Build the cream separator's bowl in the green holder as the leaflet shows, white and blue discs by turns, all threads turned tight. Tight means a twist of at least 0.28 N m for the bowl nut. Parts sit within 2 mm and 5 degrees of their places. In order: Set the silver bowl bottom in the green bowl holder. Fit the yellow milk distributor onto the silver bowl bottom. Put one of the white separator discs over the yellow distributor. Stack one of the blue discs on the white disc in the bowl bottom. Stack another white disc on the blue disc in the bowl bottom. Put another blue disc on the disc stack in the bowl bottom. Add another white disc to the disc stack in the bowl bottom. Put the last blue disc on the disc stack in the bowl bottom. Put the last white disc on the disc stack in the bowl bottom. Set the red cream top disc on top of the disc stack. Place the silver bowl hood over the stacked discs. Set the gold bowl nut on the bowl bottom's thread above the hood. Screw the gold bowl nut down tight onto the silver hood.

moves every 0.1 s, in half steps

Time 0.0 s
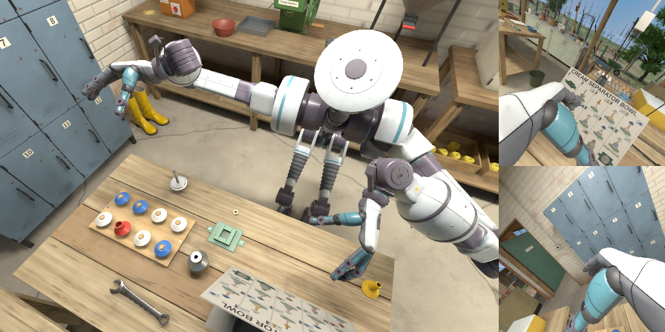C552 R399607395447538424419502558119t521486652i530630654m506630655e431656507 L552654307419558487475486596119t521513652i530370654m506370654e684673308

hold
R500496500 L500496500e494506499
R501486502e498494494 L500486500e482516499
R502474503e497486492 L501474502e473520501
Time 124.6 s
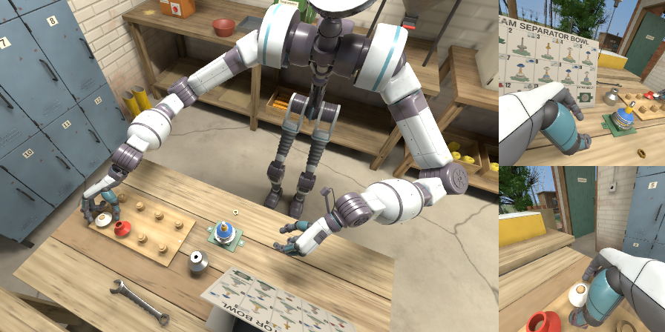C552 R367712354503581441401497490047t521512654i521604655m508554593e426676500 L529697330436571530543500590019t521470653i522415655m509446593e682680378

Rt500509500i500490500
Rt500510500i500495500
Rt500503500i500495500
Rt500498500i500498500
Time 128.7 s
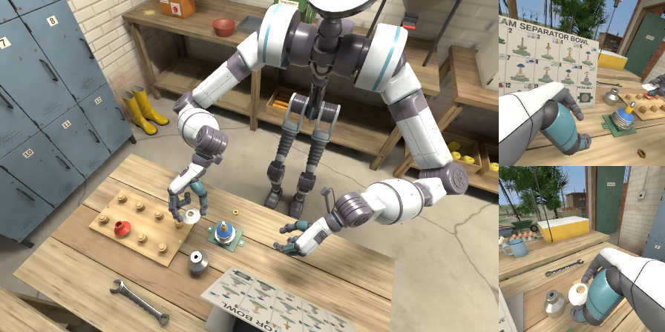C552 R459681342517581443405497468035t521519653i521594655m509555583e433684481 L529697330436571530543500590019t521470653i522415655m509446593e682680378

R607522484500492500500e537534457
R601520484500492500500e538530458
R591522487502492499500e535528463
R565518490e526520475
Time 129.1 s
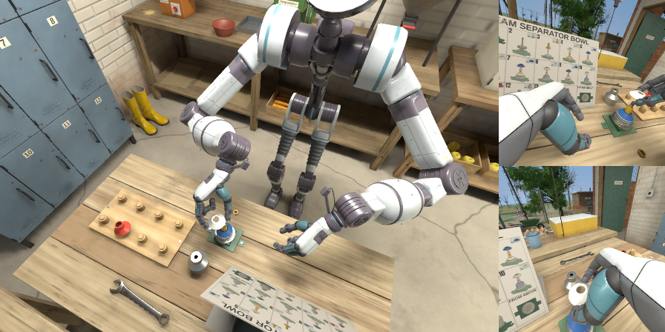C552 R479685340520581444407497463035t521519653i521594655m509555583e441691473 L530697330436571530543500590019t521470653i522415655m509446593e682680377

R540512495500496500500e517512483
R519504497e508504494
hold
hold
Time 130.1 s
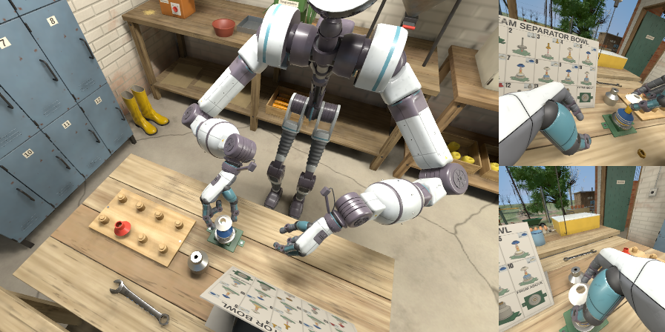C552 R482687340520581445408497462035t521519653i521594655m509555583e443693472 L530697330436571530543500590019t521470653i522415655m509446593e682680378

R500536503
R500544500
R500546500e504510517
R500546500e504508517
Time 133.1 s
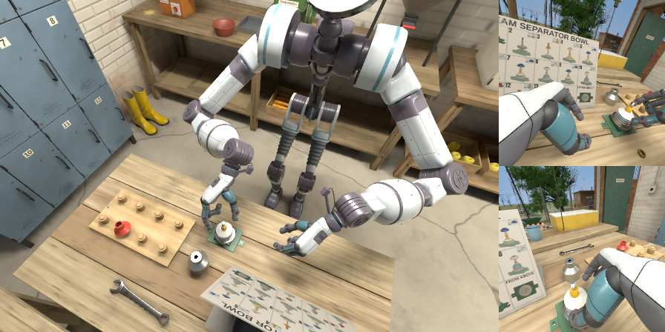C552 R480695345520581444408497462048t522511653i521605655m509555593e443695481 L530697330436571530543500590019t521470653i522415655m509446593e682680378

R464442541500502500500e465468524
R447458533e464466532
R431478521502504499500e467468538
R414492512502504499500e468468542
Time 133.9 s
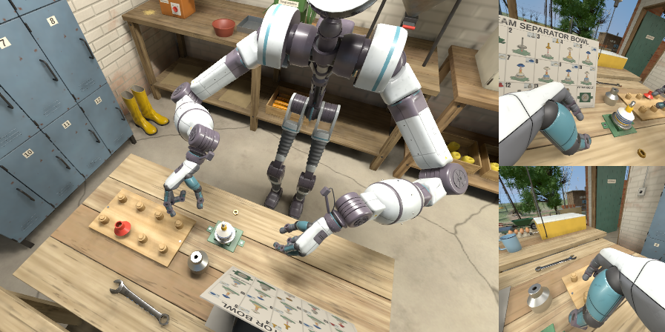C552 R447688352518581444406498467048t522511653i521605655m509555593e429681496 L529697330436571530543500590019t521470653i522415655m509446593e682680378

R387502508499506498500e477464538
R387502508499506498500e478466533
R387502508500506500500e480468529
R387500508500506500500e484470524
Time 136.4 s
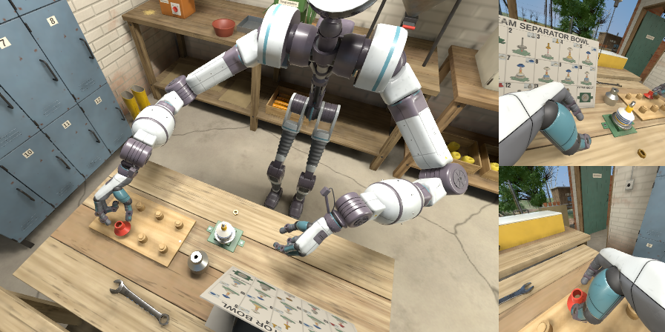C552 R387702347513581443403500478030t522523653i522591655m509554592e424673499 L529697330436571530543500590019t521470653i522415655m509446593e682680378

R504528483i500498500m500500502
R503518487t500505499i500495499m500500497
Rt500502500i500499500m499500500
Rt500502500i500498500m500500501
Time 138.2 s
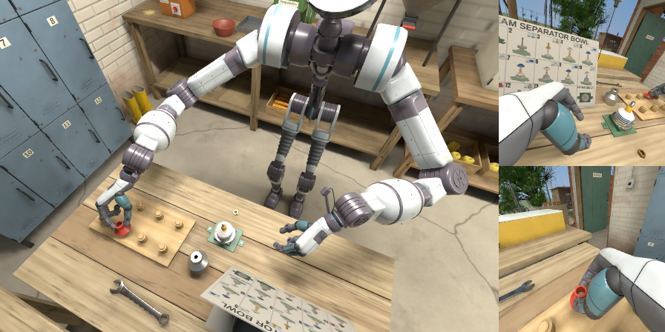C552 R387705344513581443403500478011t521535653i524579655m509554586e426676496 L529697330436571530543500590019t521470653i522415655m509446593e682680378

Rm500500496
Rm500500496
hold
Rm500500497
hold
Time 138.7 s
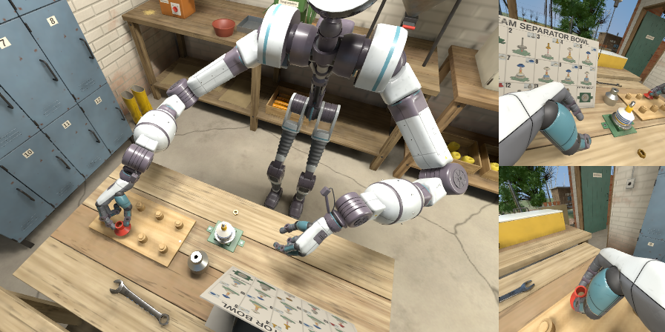C552 R387705344513581443403500478011t521535653i524579655m509554581e426676496 L529697330436571530543500590019t521470653i522415655m509446593e682680378

Rm500501498
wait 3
R500488500e493490501
R502474499e490486500
R504454499e489482499
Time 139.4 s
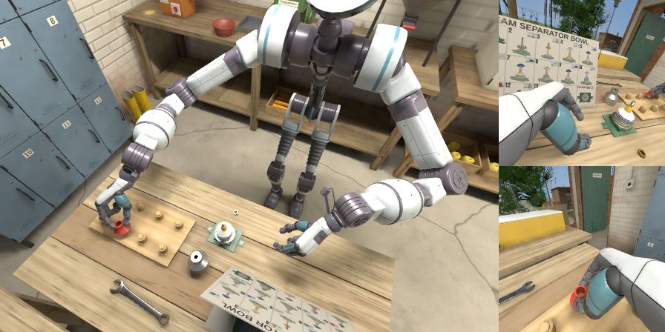C552 R388704344513581443402500478011t521535653i524579655m509555580e424674496 L529697330436571530543500590019t521470653i522415655m509446593e682680377

R512444498e492482496
R524448498
R546460496500498500500
R569474495500496500500
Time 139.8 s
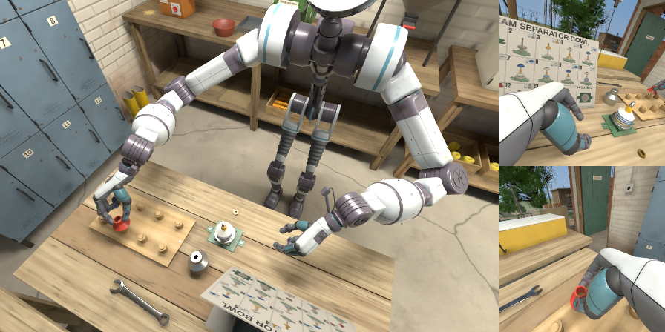C552 R392693344513581443403500477011t521535653i524579655m509555579e423672495 L530697330436571530543500590019t521470653i522415655m509446593e682680378

R587474493500494500500
R600476492500494500500e504508492
R606478493502494499500
R607478492502494499500
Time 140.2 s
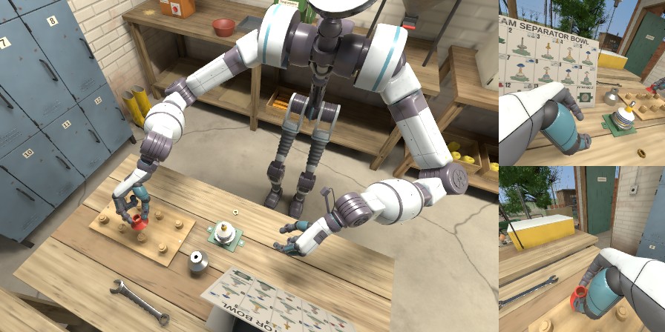C552 R412688343515581443403500474011t521535653i524579655m509555579e425674494 L529698330436571530543500590019t521470653i522415655m509446593e682680378

R609480490502494499500
R609484490500494500500e514518473
R609484490500494500500e514516470
R610484492502494499500e516518466
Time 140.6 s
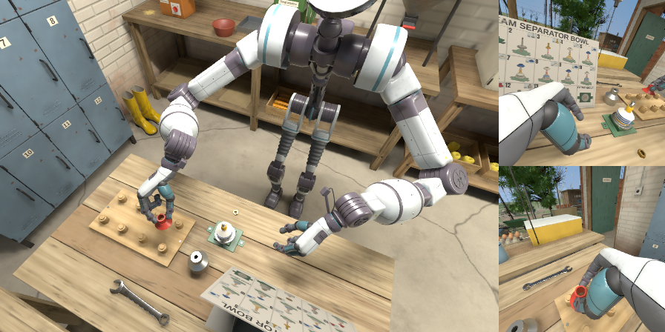C552 R434684342517581444404499471011t521535653i524579655m509555579e427678489 L529697330436571530543500590019t521470653i522415655m509446593e682680377

R610486492502494499500e521522459
R610490492502492499500e522524458
R609488490e525524455
R610490492500494500500e529524450
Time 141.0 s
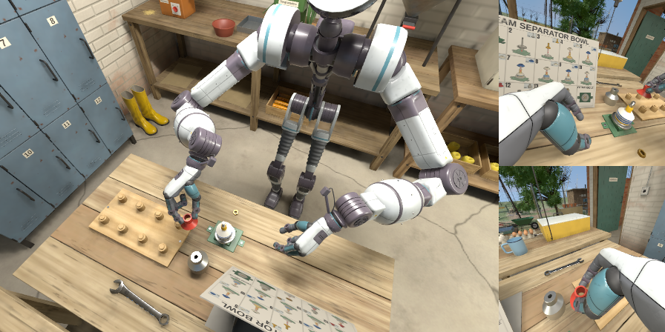C552 R456681341520581445406500467011t521535653i524579655m509555579e432683480 L529697330436571530543500590019t521470653i522415655m509446593e682680378

R609492493500494500500e530524449
R603498493502494499500e532524450
R590496493502494499500
R566496495
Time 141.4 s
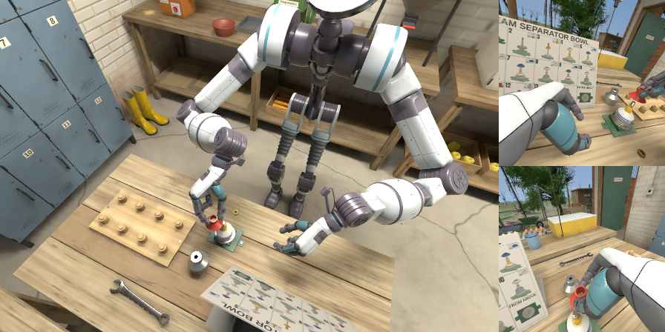C552 R477679340522581445407500463011t521535653i524579655m509555579e439687470 L529697330436571530543500590019t521470653i522415655m509446593e682680378

R543502498
R520500499500498500500
R507500499t502506499m500501499
hold
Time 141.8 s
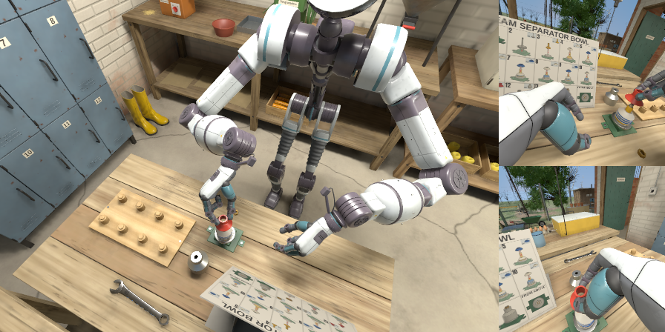C552 R483680339522581446408500462011t522535653i524579655m509555579e441689467 L529697330436571530543500590019t521470653i522415655m509446593e682680378

hold
hold
R498506504
R498512507
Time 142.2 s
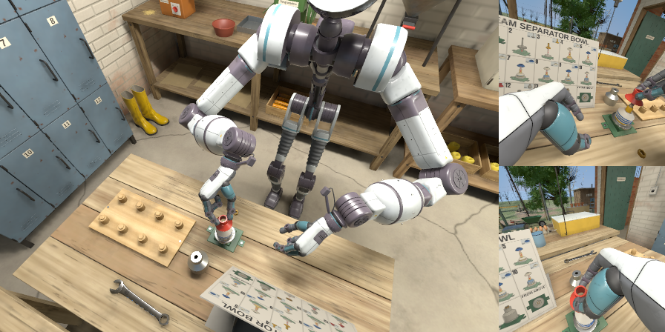C552 R483680340522581446408500462012t523536653i524579655m509556579e441689468 L530697330436571530543500590019t521470653i522415655m509446593e682680378

R498522507
R500530503
R500540500e501508520
R500544500e501508520
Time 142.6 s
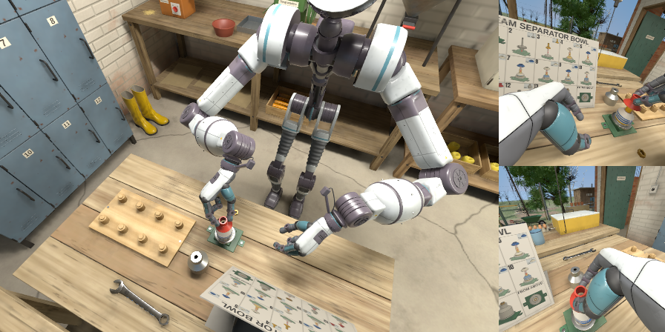C552 R482686340522581446408500462012t523536653i524579655m509556579e442691471 L530697330436571530543500590019t521470653i522415655m509446593e682680378

R498542501
R498540501
R500530500t500506499
R500522500
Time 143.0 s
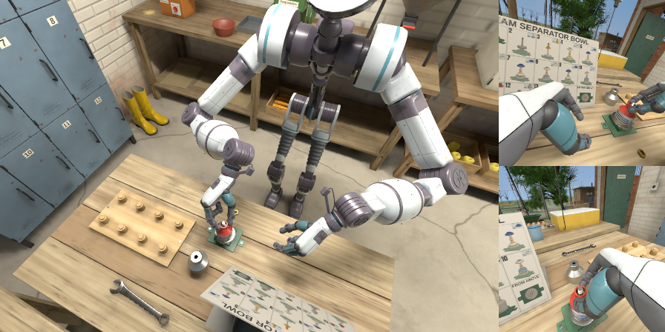C552 R482694340522581446408500462012t523536653i524579655m509556579e442693475 L529697330436571530543500590019t521470653i522415655m509446593e682680378

hold
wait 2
R500500500
hold
Rt500503499i501497499
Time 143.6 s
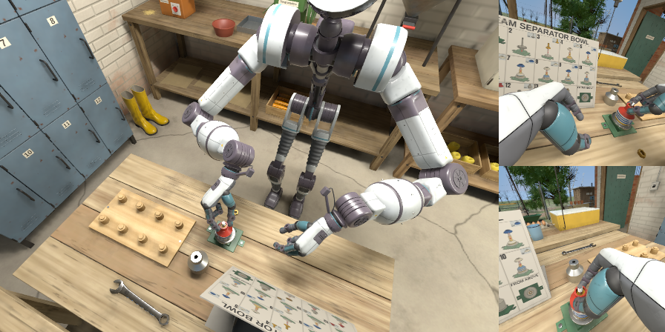C552 R482695340522581446408500462012t522536653i524579655m509556579e443694475 L529697330436571530543500590019t521470653i522415655m509446593e682680378

Rt501500500i500499500
Rt500499500i500501500
hold
Rt500499500i500501500
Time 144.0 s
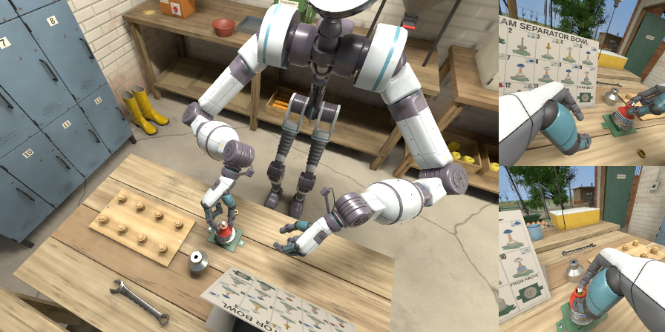C552 R482695340522581446408500462014t523534653i524580655m509556579e443694475 L529697330436571530543500590019t521470653i522415655m509446593e682680378

Rt500499500i500501500
Rt500495500i499505500m500500501
Rt499492500i498509500m500499506
Rt499489500i498511500m500498509
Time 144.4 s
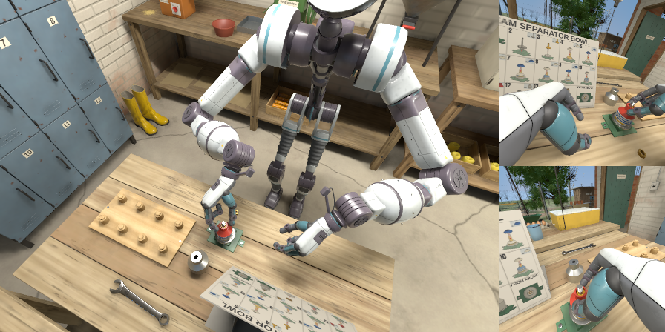C552 R482695340522581446408500462023t522528653i522587655m509555582e443694475 L529697330436571530543500590019t521470653i522415655m509446593e682680378

Ri499509500m500498509
Rm500500507
Rm500501505
hold
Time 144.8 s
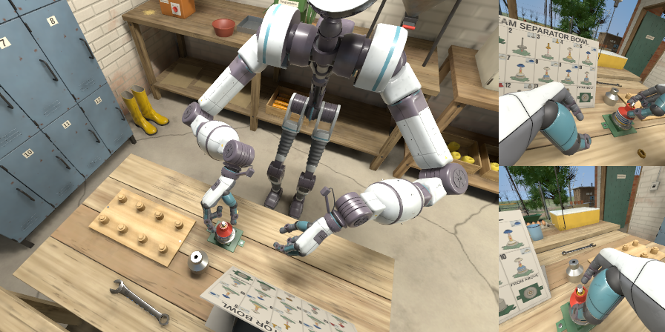C552 R482695340522581446408500462032t521522653i522594655m509554591e443694475 L529697330436571530543500590019t521470653i522415655m509446593e682680378

Rm500500502
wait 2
R498494504
R496486511
R492468522
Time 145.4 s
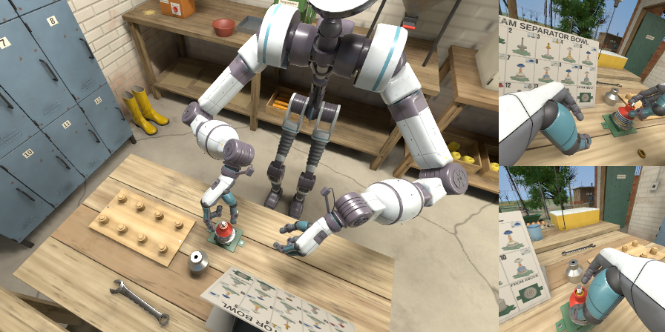C552 R482693341522581446408500462032t521522653i522594655m509554593e442693476 L529697330436571530543500590019t521470653i522415655m509446593e682680378

R486450533e475476513
R481438537e469470513
R480440529e471470509
R475450510500498500500
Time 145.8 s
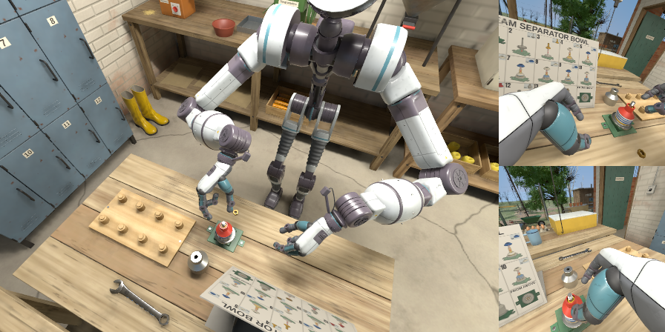C552 R478683348522581446408500462032t521522653i522594655m509554593e437688478 L529697330436571530543500590019t521470653i522415655m509446593e682680378

R467460486500496500500
R456472459502494499500
R445480437502492499500
R437494427500492500500e490476469
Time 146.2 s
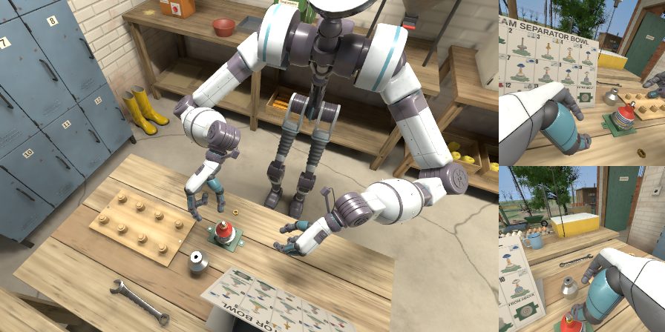C552 R472676343524581447409500459032t521522653i522594655m509554593e434684474 L530697330436571530543500590019t521470653i522415655m509446593e682680378

R438508429500492500500e492480475
R443526438500494500500e496490483
R452544446498494501500e504502489
R463550458498496501500e507508496
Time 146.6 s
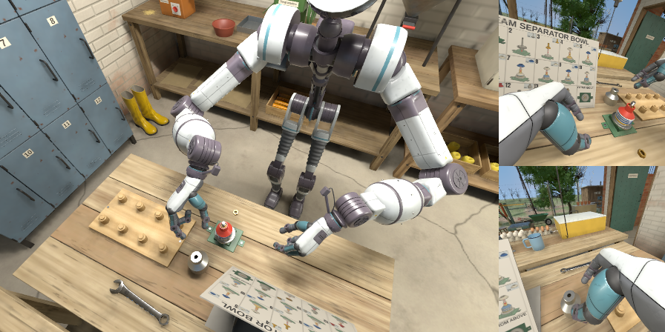C552 R459681328527582449411501454032t521522653i522594655m509554593e433681470 L529698330436571530543500590019t521470653i522415655m509446593e682680377

R476540471e507508499
R487524485
R498514494
hold
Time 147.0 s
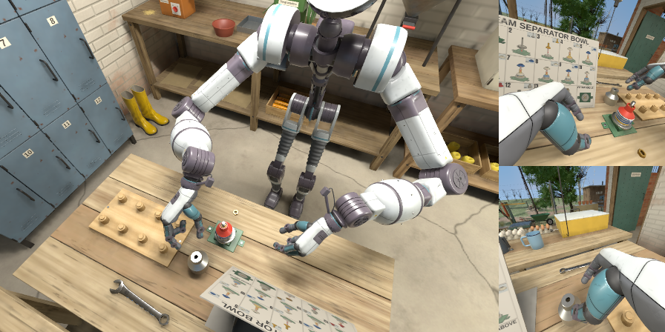C552 R456686324527582449412500453032t521522653i522594655m509554593e435682470 L529697330436571530543500590019t521470653i522415655m509446593e682680378

R500500500500500500500
hold
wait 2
R503506497
R505512493
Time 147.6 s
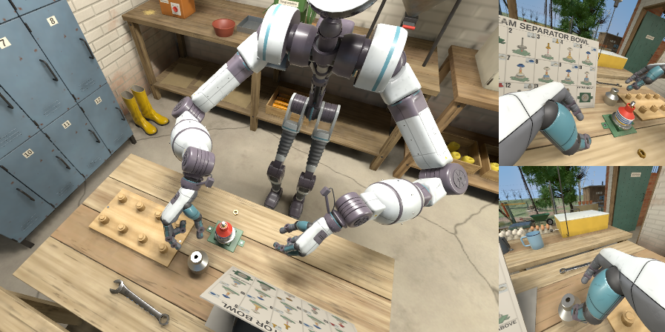C552 R456686324527582449412500453032t521522653i522594655m509554593e435682470 L529697330436571530543500590019t521470653i522415655m509446593e682680377

R508524488
R510532481
R514542476
R515544472
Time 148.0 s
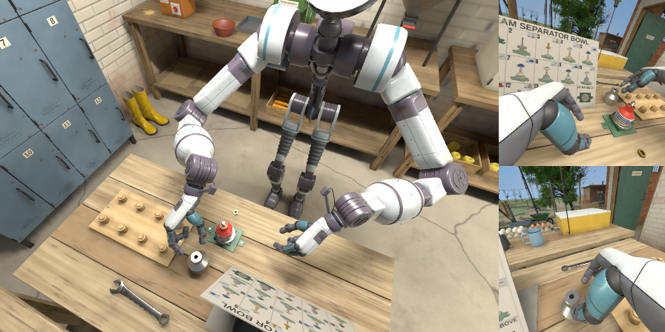C552 R458692320527582449412500453032t521522653i522594655m509554593e438685468 L529697330436571530543500590019t521470653i522415655m509446593e682680377

R515542474
R511536478
R508526485
R502516490e503500495
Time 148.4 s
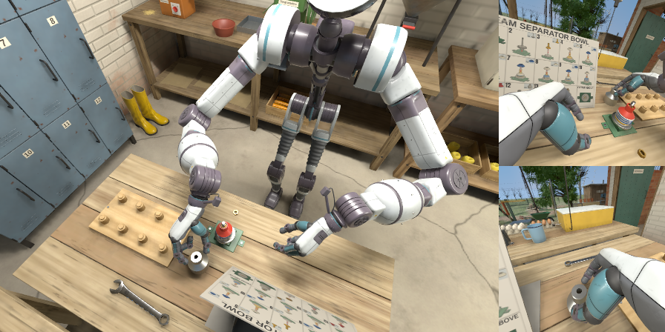C552 R461700315527582449412500453032t521522653i522594655m509554593e442689465 L530697330436571530543500590019t521470653i522415655m509446593e682680377

R503506495
hold
hold
hold
